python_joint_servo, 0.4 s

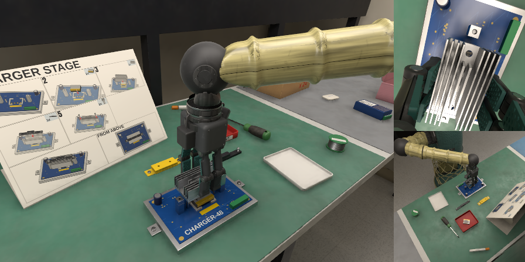R joints 128 26 65 99 -57 -80 -41, 708 -7 90, 0 1 -100, -97 -23 -1, 53. Torso joints 470. Base. Camera 341 162 440, 79 -34 -51, -38 -92 3
arm.servo_j([2.230, 0.449, 1.142, 1.723, -0.998, -1.391, -0.709])
arm.gripper.move(0.053)
torso.move(0.470)
base.move(0.000, 0.000, 0.000)

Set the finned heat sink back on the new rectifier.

arm.servo_j([2.233, 0.458, 1.134, 1.728, -1.000, -1.393, -0.717])
arm.gripper.move(0.044)
base.move(0.000, 0.000, -0.001)
